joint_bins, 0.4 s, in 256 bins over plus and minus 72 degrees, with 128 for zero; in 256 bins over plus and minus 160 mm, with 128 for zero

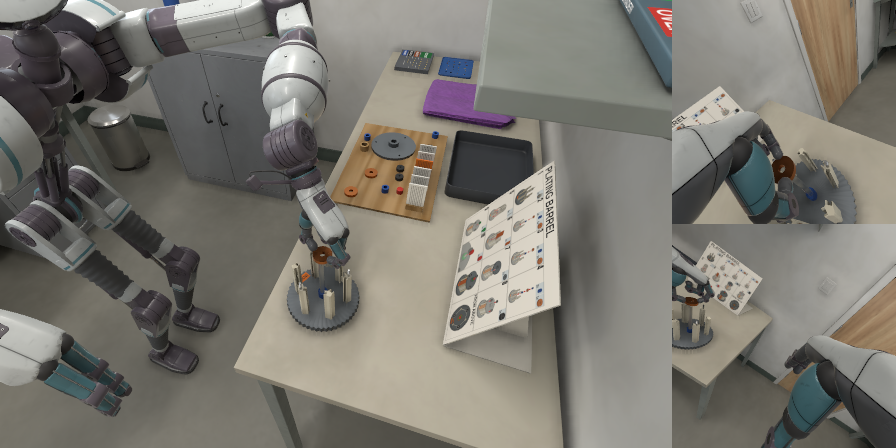R joints 26 66 36 129 72 -98 23, 515 -496 339, 0 0 -100, 100 0 0, 119, tips 21 -14 152, 30 130 154, 6 130 155. L joints 127 26 -108 104 65 -51 65, 737 -92 177, -5 -5 -100, -89 45 2, 20, tips 25 -30 134, 25 -84 135, 9 -55 79. Torso joints 443. Base. Camera 915 -585 844, -20 65 -73, 96 27 -2

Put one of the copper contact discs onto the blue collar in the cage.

128 128 128 128 128 128 128 255 128 128 128 128 128 128 128 128 128 125 128 127 129 123 129 132 9 128 128 128 128 128 128 128 128 128 128 128 128 128
